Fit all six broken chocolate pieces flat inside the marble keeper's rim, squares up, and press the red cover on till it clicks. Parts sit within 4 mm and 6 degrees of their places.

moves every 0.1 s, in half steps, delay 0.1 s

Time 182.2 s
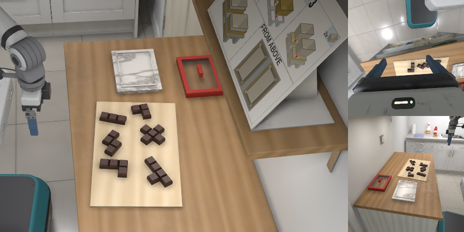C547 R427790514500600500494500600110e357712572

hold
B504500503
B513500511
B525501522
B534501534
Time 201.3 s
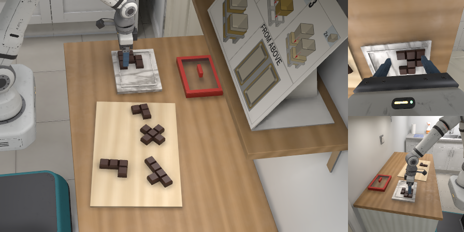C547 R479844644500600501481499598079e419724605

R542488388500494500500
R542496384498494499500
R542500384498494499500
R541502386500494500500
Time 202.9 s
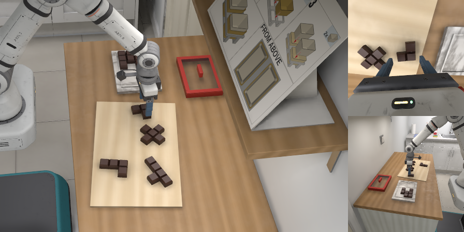C547 R502847586500600500471500596074e431727582

R499524502
R499528502
R499524502
R498518499
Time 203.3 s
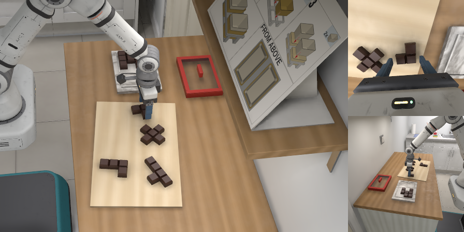C547 R501852586500600500471500596074e434728582

R500510500
R500504500
hold
R500500500500500500482
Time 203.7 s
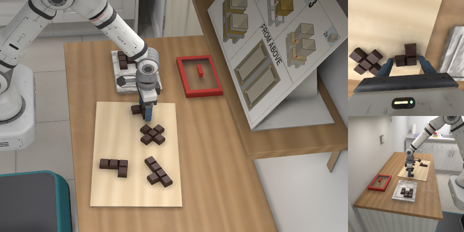C547 R501854586500600500471500596074e435730582

hold
hold
hold
hold
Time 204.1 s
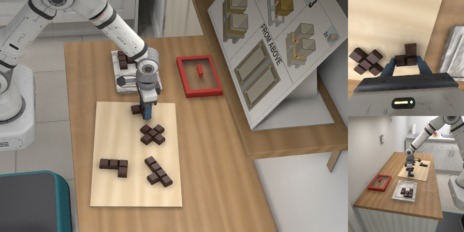C547 R501854587500600500471500596059e435730582

hold
R500486500500500500494
R499468502
R498450512
R499440530500502500500
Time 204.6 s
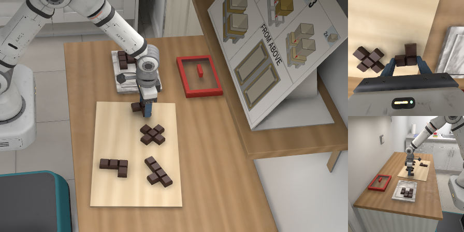C547 R501848587500600500471500596058e432727582

R499446564500504500500
R496462592500504500500
R496478610500504500500
R496488613502506501500
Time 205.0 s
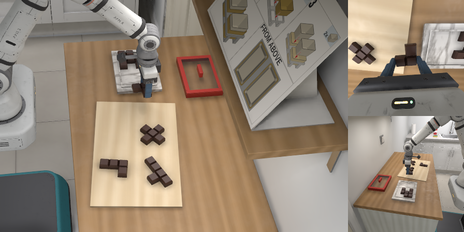C547 R501840602501600500474500597058e427725587

R496496613
R496500613501504498500
R496500613501506498500
R496502613
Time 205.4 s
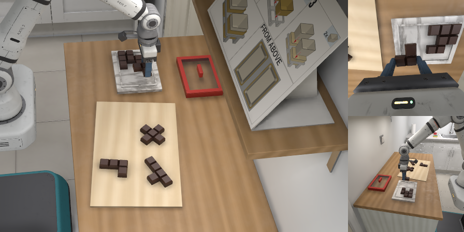C547 R499839627501600500478500597058e428727597

R496504613502504501500
R497510608502504501500
R497514588500504500500
R497520563
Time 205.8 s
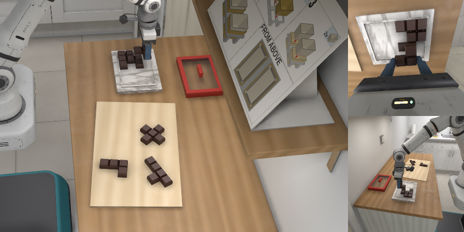C547 R498840651500600500481500598058e430731609

R498522533503502499500
R500520512
R500512500
R501506498
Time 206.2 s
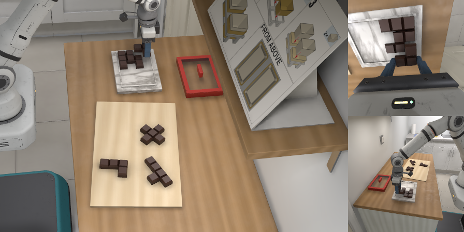C547 R498845657501600501482499598058e433735614

hold
R500502500
hold
hold
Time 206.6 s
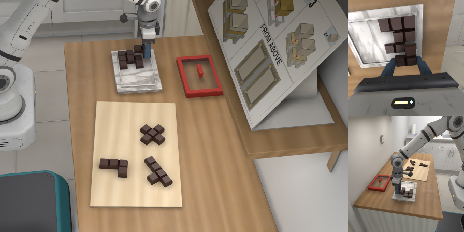C547 R498846657501600501482499598058e433735614

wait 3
R498502499
R497508498
R497514498
R498518499
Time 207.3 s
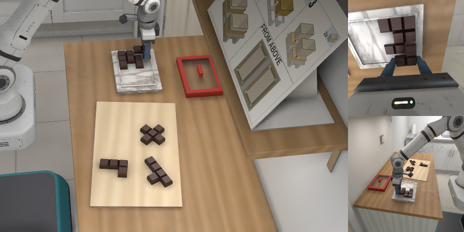C547 R498847657501600501482499598058e433736614

R500520500
R500520500
R502514501
R501506503
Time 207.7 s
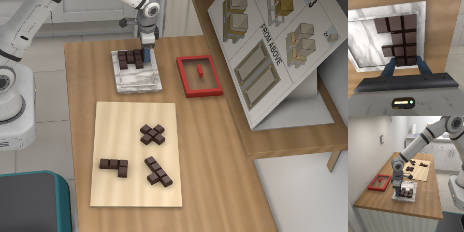C547 R498851657501600501482499598058e434737615

R501502503
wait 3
R500500500500500500510
hold
hold
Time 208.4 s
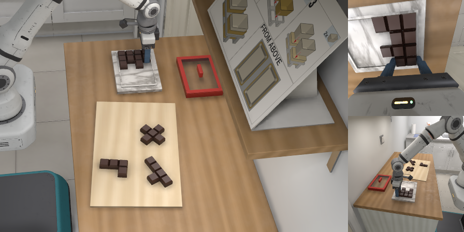C547 R498852657501600501482499598058e435738616

hold
hold
hold
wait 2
R498484499
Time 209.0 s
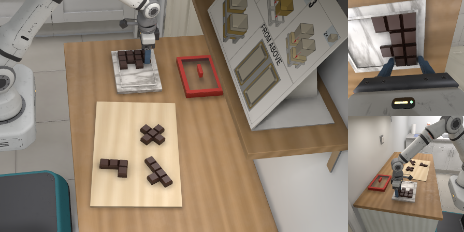C547 R498852657501600501482499598068e435738616

R498468495500498500536
R495458472500488500500
R492456445499478502500
R486464414499472502500
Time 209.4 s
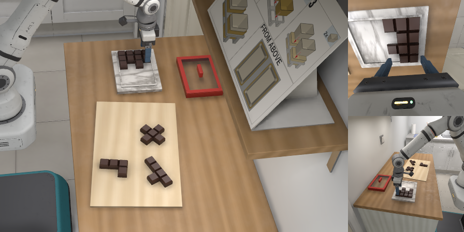C547 R497844651500600501474499596088e431733611

R483478392498468499500
R482488382498466499500
R482494382500464500500
R482498382499464502500
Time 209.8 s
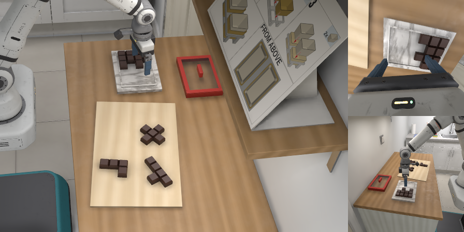C547 R494841630501600501453500588104e426727601

R480500381499466502500
R482500382498466499500
R482500382498464499500
R482498382497464501500
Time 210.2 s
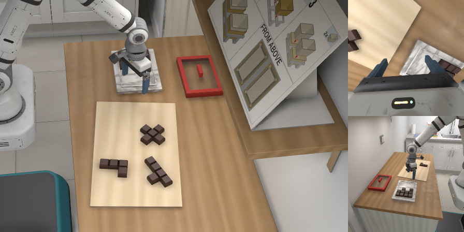C547 R490841601501600501429500571104e420721587

R483498380499466502500
R483500380500466500500
R483500380498464499500
R483498380497464501500
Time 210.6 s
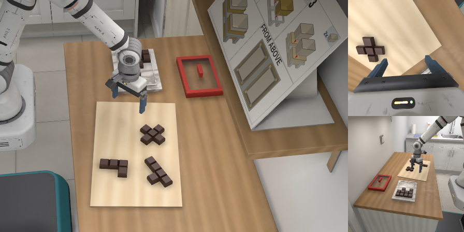C547 R487841578500600501415500553104e417720579

R482500382497464501500
R483502380498464499500
R483502380498464499500
R484506381499466502500
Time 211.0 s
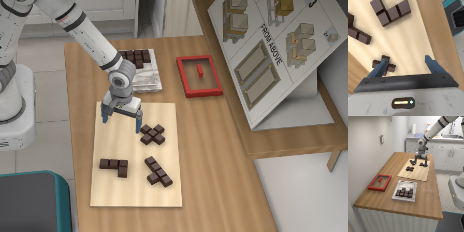C547 R483841552501600501404501528104e415719570

R484512386499466502500
R488518404498472499500
R491522431498478499500
R496524461498486499500
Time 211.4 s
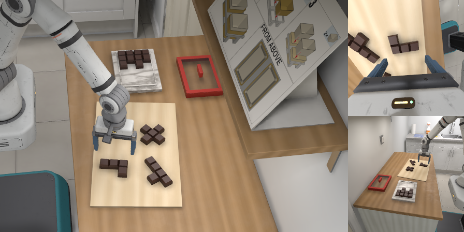C547 R479844530501600501400501506104e417721560

R499522481497492501500
R499514493499496502500
R501506498500498500500
hold
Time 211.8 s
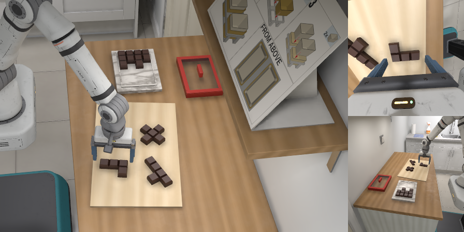C547 R479848526500600500400500500104e420724557

R499500502
hold
hold
R501508498
R503518499
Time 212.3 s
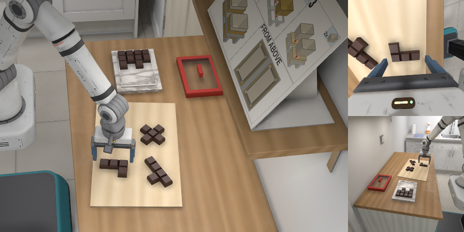C547 R479848526501600500400501500104e420724557

R503522499
R501522498
R498518499
R500512500
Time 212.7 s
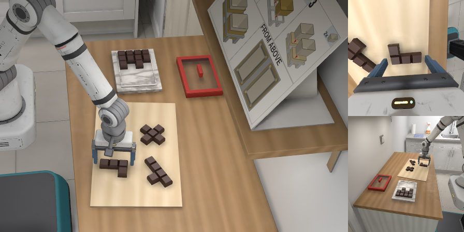C547 R480852526500600500400500500104e423725555

hold
hold
R500498500500500500482
hold
R500500500
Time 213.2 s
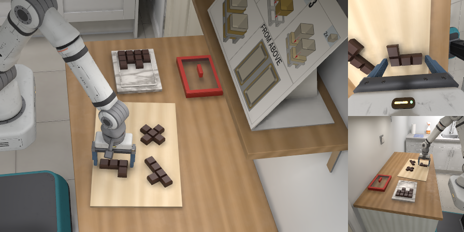C547 R480854526500600500400500500104e424726555

hold
hold
hold
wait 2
R500484500500500500494
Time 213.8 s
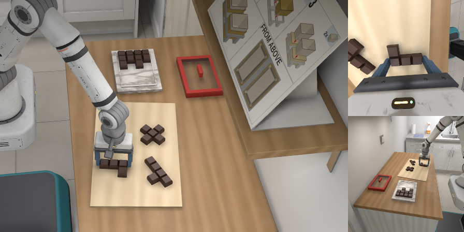C547 R480854526500600500400500500089e424726555

R499466502500504500500
R500450512500520500500
R502446524500540500500
R507454550499558502500
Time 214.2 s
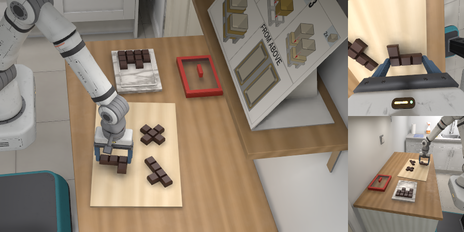C547 R480846528500600500401500510088e418722559

R509466574499570502500
R511480586500576500500
R510488588501576498500
R510494588500576500500
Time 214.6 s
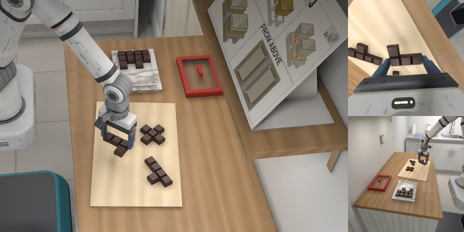C547 R481840541500600499415500553088e415720565

R509496590500578500500
R509498590500578500500
R510498588501576498500
R512500589503576499500
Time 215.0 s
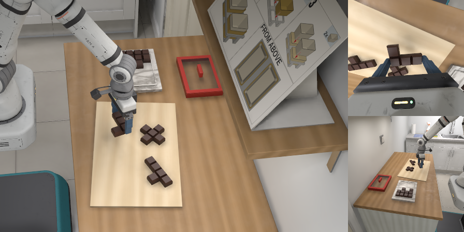C547 R483839561500600499458501591088e414719573

R512500589503578499500
R510500588500578500500
R510500588500578500500
R512500589501576498500
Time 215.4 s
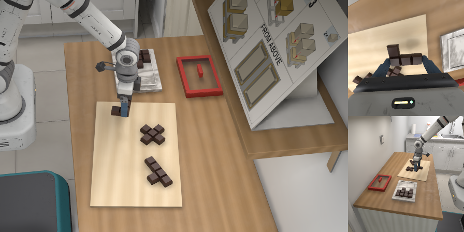C547 R485839580500600499514501599088e415719579

R512500589501576498500
R509500590501578498500
R510502588503578499500
R512504589503576499500
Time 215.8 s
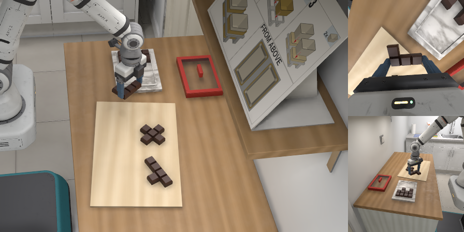C547 R487839600500600499566501575088e418720587

R511508586500574500500
R508512571500564500500
R507516550501548498500
R504520525503528499500
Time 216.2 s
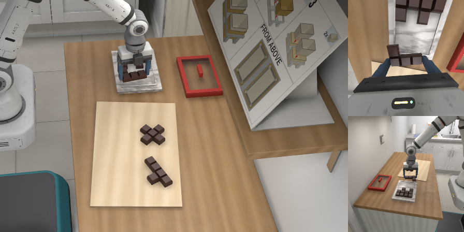C547 R489841618500600499595500532088e422723594

R501520510502512501500
R500514500500504500500
R498506499
R498502499
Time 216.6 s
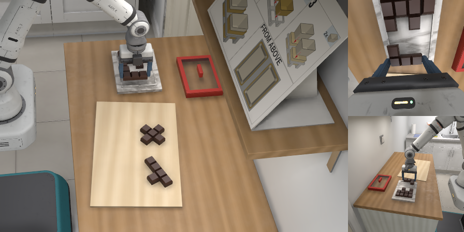C547 R490845621500600500598500519088e424725596

hold
hold
R500500500
hold
R500500500
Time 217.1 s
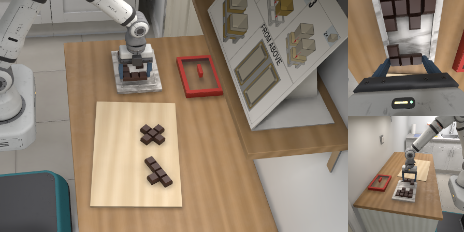C547 R490845621500600500598500519088e425725596

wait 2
R502502501
R503506502500502500500
R503512502
R502518501
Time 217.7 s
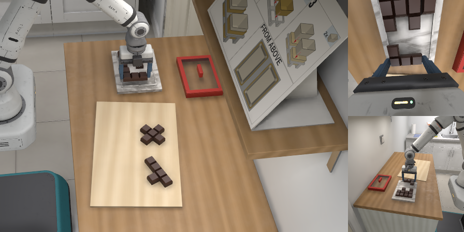C547 R490846622500600500598500518088e425725597

R500520500
R500518500
R497514496
R496508495
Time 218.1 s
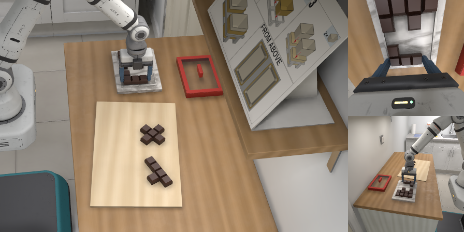C547 R491850622500600500598500518088e428727598

R496504495
hold
hold
hold
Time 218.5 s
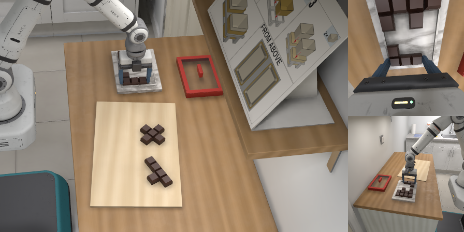C547 R490852621500600500598500518088e428727597

R500500500500500500510
hold
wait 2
R500500500
hold
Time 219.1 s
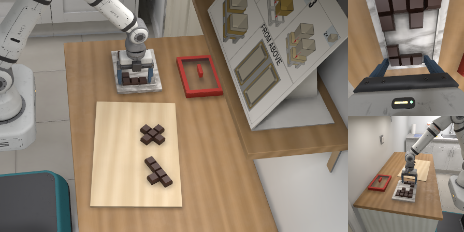C547 R490852621500600500598500518098e428727597

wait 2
R500484500
R500468496500498500476
R504458472500496500500
R513458445500492500500
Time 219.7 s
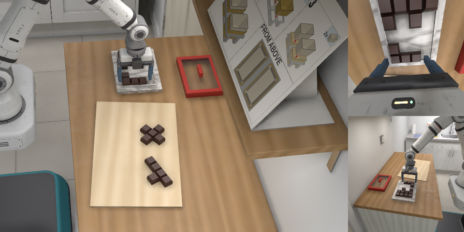C547 R490847620500600500598500519094e426726597

R520466415500488500500
R523478394500486500500
R524490383500488500500
R524496383499488502500
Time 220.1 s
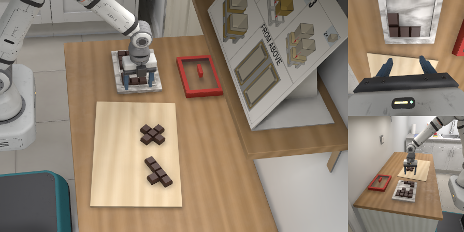C547 R495841601500600501596499527074e424723588

R526498384499486502500
R527500382498486499500
R525502381498486499500
R527500382498486499500
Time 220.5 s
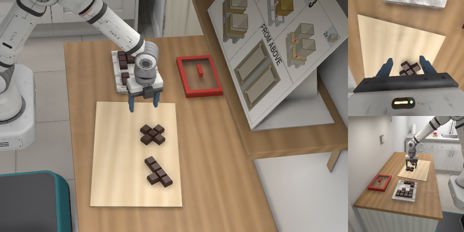C547 R501841575500600501593500537074e427724578

R527500382500488500500
R527500382500488500500
R524500383498486499500
R524502383497486501500
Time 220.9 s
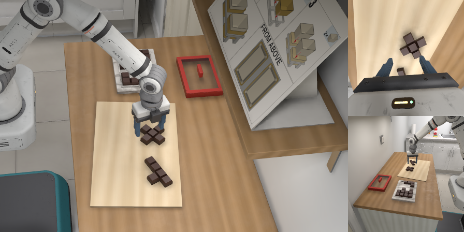C547 R507841549500600501589499546074e432728567

R527506382497486501500
R527510387500488500500
R520514408500490500500
R515520433498492499500
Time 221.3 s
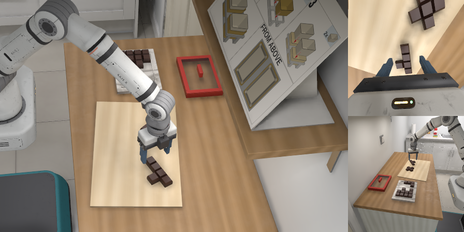C547 R512842524500600501584500554074e438735555

R508522461498494499500
R504520481
R501512494
R500506500
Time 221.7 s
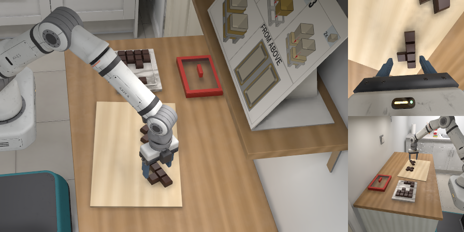C547 R514847517500600500582500557074e441740550

hold
hold
hold
R502512501
R504526500499498497500
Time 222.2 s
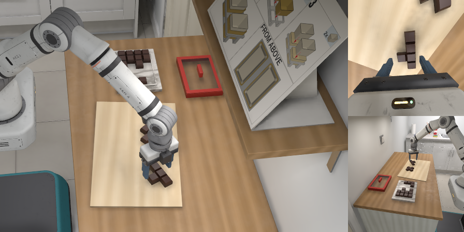C547 R514847517500600500582500557074e441740550

R503530499
R500524500
R500516500
R500510500
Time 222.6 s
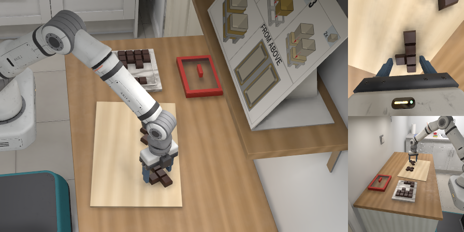C547 R514853517501600500581499558074e443742549

R500504500
hold
R500500500500500500482
hold
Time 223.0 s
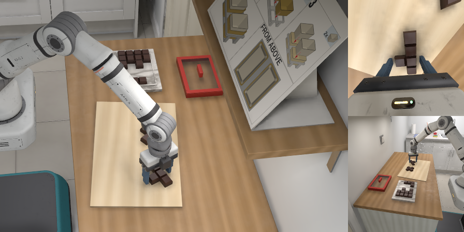C547 R515854517501600500581499558074e444743549

hold
hold
hold
hold
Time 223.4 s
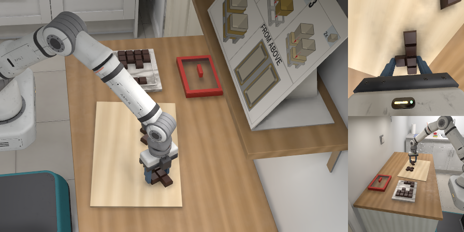C547 R515854517501600500581499558059e444743549

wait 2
R500484500500500500494
R499466502500502500500
R498448515500504500500
R496438536500506500500
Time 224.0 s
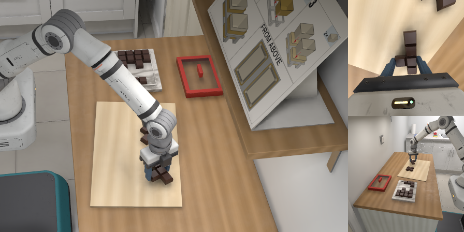C547 R514850517501600500582499557058e443741549

R490446570500508500500
R487462601500512500500
R486478614500512500500
R484490617502512501500
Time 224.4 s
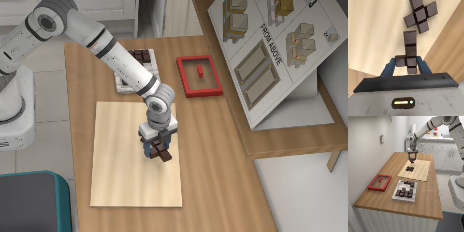C547 R512840534501600499586499551058e437733558

R483496619502512501500
R486498618502512501500
R486500618502512501500
R486500618502514501500
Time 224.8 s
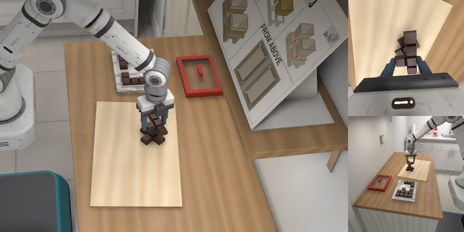C547 R509839560501600500590500543058e432728570

R485498620500512500500
R485498620500512500500
R484500617502512501500
R487500617503512499500
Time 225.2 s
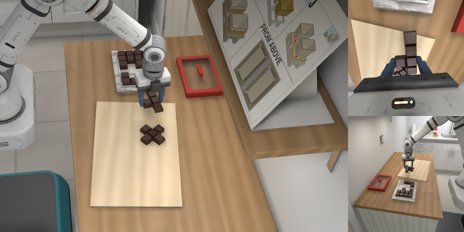C547 R506839586500600499594500534058e430726581

R486500618503512499500
R483500619502512501500
R484504617500512500500
R486508614500512500500
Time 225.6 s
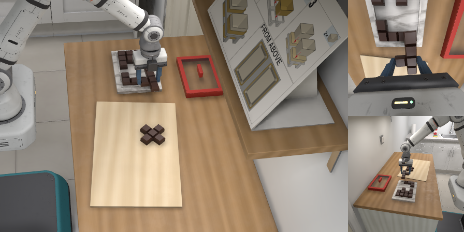C547 R502839615500600500597500524058e429727594

R491514594502510501500
R492520567502508501500
R497522535
R498520512501502498500
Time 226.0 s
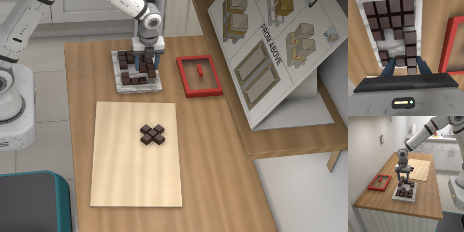C547 R500843630500600500598500519058e430729600

R500514500
hold
R500502500
hold
